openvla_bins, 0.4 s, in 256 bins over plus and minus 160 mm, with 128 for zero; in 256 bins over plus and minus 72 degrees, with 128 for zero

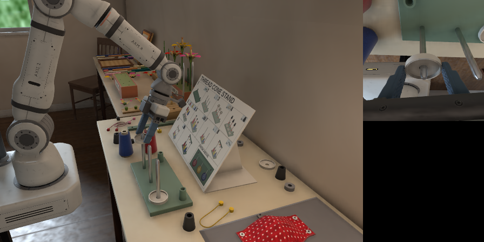R -126 47 937, -39 90 18, 49 37 -79, 57. Base. Camera 576, 1 -91 -41

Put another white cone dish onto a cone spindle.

128 173 148 128 128 128 121 128 128 128
